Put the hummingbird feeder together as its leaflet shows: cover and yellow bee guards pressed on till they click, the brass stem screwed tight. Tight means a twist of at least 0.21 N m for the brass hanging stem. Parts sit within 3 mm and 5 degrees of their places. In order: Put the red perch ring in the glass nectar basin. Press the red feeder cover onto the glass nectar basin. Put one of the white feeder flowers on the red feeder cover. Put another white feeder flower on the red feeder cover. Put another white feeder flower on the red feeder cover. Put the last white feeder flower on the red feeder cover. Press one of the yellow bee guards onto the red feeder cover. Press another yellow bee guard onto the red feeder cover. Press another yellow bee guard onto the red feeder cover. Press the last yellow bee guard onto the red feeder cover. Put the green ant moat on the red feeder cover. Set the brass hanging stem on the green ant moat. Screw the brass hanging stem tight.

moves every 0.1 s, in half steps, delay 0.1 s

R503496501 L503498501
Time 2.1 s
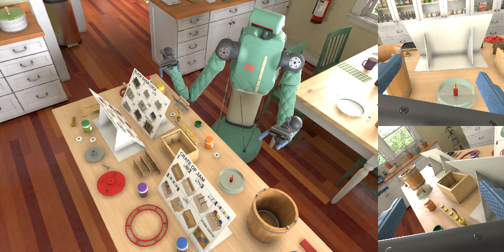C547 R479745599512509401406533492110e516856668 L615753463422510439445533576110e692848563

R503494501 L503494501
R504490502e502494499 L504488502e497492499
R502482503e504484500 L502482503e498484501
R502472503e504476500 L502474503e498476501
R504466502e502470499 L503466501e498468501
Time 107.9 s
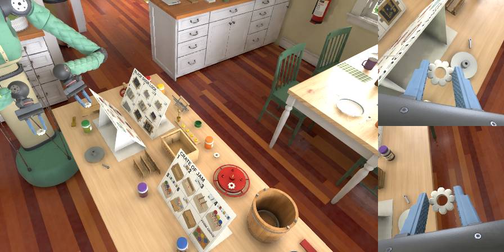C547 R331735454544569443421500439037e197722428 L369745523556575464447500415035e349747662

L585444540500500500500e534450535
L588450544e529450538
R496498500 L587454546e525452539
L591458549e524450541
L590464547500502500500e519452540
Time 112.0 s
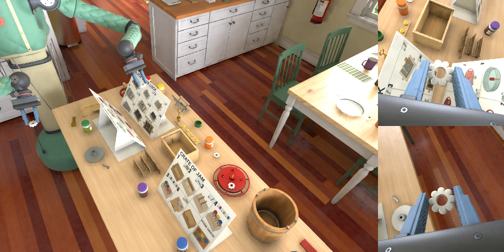C547 R314735469526569433407500464037e178721482 L444724538542575448423499436035e409713689

B483550460
B483547462
B485542466
B486538470
B488533474
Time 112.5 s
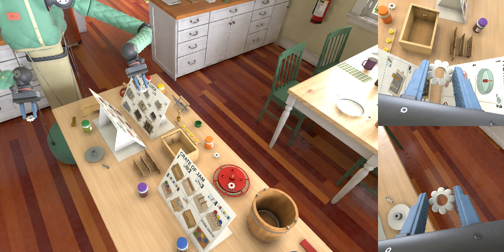C547 R308735478517569430403500476037e174721509 L446724529535575443415499447035e432713682

B490529477
B492522482
B494515488
B497509493
hold
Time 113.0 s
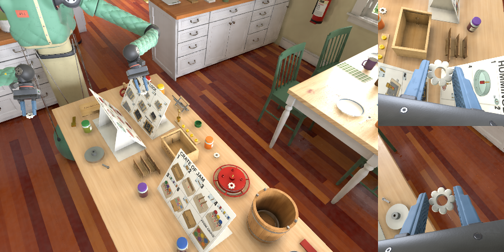C547 R305735482513569429402500482037e174721521 L446724524531575441412499452035e442713679

B499503500
B498506501
B497510501
B496513501
B495517501
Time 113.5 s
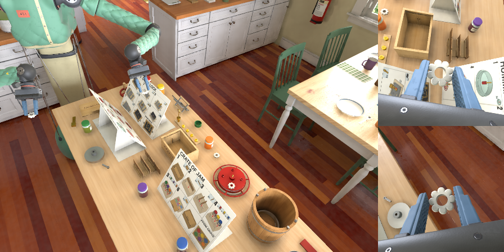C547 R309735484513569429402500482037e179721523 L450724527531575441412499452035e445712682

B494521502
B493524502
B492527502
B491531503
B490534503
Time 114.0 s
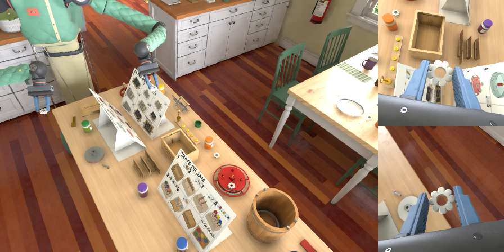C547 R322735492514569429402500481037e191721530 L463724536532575442413499451035e457713691

B489536503
B488539503
B488542503
B488543504
B486546504
